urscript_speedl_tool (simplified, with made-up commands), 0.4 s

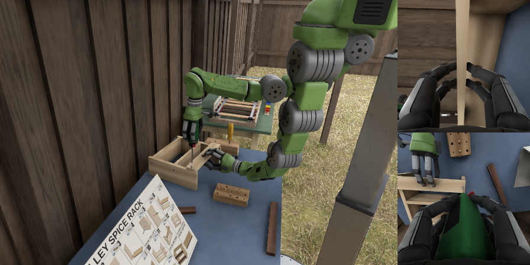R -13 521 1031, -3 100 -1, -38 -2 -92, 18, tips 20 -16 145, 18 18 145, -18 18 146, -18 -18 145. L 54 686 1144, -88 -1 48, -1 100 0, 8, tips 18 8 145, 18 -15 147, -18 -15 146, -18 8 144. Base. Camera 790, 1 43 90, 100 -3 0

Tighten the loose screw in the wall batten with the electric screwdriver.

right: speedl(in_tool([-0.002, -0.001, 0.023, 0.00, 0.00, -0.02]), a=5)
right: rq_move(250)
right: set_thumb([0.000, 0.000, 0.000])
right: set_index([0.000, 0.000, 0.000])
right: set_middle([0.000, 0.000, 0.000])
right: set_ring([0.000, 0.000, 0.000])
left: speedl(in_tool([0.000, 0.000, 0.000, 0.00, 0.00, 0.00]), a=5)
left: rq_move(255)
left: set_thumb([0.000, 0.000, 0.000])
left: set_index([0.000, 0.000, 0.000])
left: set_middle([0.000, 0.000, 0.000])
left: set_ring([0.000, 0.000, 0.000])
set_base([0.000, 0.000, 0.000])
